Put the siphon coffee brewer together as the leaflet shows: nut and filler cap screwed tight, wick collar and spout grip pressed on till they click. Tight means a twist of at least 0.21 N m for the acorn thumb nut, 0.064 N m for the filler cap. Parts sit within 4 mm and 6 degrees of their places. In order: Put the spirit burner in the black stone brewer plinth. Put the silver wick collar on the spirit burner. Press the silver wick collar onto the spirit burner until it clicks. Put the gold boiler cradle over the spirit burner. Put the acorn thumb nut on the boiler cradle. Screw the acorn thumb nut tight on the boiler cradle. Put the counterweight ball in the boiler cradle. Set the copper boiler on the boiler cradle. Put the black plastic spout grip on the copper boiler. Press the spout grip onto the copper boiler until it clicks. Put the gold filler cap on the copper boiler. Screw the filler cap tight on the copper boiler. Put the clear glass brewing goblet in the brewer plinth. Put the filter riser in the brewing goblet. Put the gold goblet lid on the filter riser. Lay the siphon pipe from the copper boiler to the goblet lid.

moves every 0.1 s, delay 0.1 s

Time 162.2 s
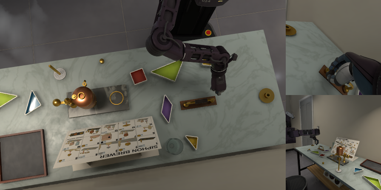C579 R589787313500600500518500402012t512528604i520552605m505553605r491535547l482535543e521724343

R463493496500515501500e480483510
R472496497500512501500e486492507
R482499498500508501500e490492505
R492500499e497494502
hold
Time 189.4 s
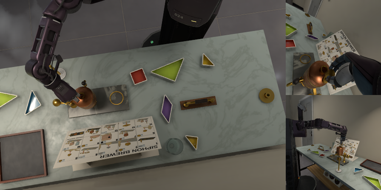C579 R436752299500600500574500432016t513524604i520552605m505553605r492535547l482535543e443696373

Rt501513496i499494498m500495498r499501500
Rt501510497i499495498m501496498
hold
hold
Rm500496499
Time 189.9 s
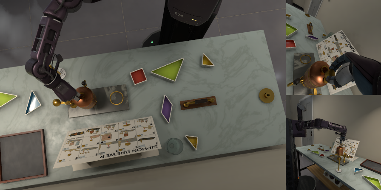C579 R436752300500600500574500432016t513524604i519552605m506553605r491536547l482535542e443697373

hold
hold
R498501497
R495503495
R495505495
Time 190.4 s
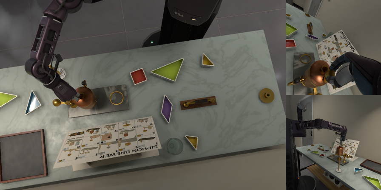C579 R435752299500600500574500432016t513524604i519552605m506553606r491536547l482535542e444697372

R498505497
R500504499
hold
hold
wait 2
R501501500
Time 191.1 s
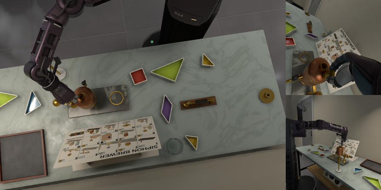C579 R433754298500600500574500432016t513524604i519552605m506553606r491536547l482535542e445699369

R501504500
R502507501
R502507501
R501505501
hold
